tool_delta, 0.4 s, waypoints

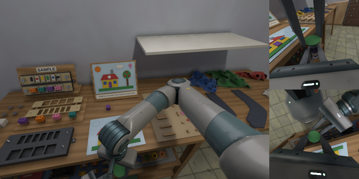R -61 568 171, -2 100 0, -96 -2 28, 57. L -56 631 175, 70 42 58, 64 0 -77, 27. Base. Head -12 39. Camera 1406, 0 63 78, 100 0 0

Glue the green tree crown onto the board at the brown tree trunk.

R364526497503500475492 L501500500500500500474 B500500500
